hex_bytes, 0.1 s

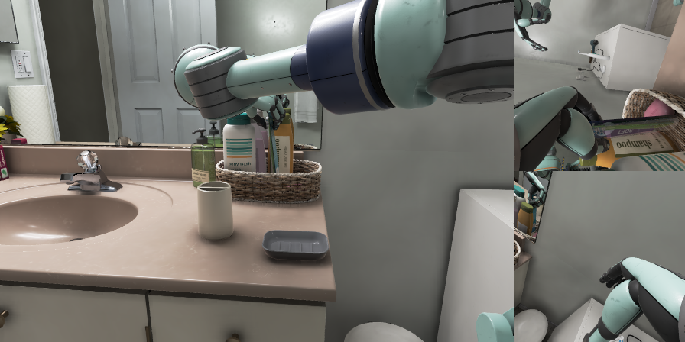R 455 -38 752, 0 100 0, 12 0 99, 96, tips 15 -12 123, 21 106 124, 4 106 125, -13 107 122. L 33 146 950, 29 71 64, -94 10 32, 9, tips 15 -35 124, 20 -59 125, 5 -58 125, -13 -52 121. Camera 345, 0 28 96, 100 1 0

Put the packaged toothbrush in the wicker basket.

800800800800800800000800800800800800800800800800800800800834803837806807801FFF800800800800800800800800800800800800
